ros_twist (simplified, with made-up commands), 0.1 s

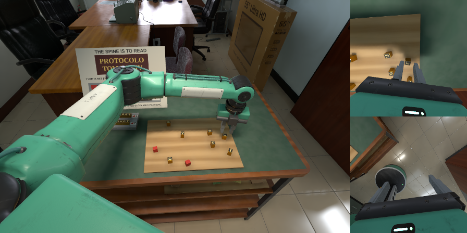R 404 -415 324, 0 0 -100, 0 -100 0, 110. L 637 33 60, 0 1 -100, 25 -97 -1, 26. Base. Head 25 45. Camera 129 32 601, 64 30 -71, 42 -91 0

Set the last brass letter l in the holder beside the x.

right_twist: {linear: {x: 0.000, y: 0.000, z: 0.000}, angular: {x: 0.00, y: 0.00, z: 0.00}}
right_gripper: {position: 0.110}
left_twist: {linear: {x: 0.000, y: 0.000, z: 0.000}, angular: {x: 0.00, y: 0.00, z: 0.00}}
left_gripper: {position: 0.026}
cmd_vel: {linear: {x: 0.000, y: 0.000}, angular: {z: 0.00}}
head: {pan: 0.00, tilt: 0.00}
